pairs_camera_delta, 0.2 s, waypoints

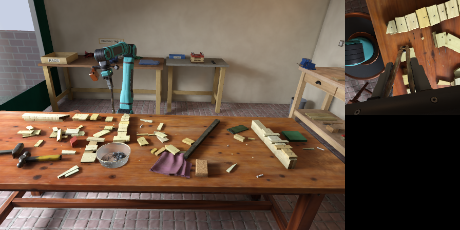R -438 -202 1546, 14 89 43, 2 43 -90, 29. Base. Camera 1543, 4 -90 -44

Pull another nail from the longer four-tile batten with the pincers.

position x=+35 y=+37 z=+20 rotation rx=+0.1 ry=+0.3 rz=-0.5 grip=-29 | base forward=+0 left=-1 turn_left=+0.0
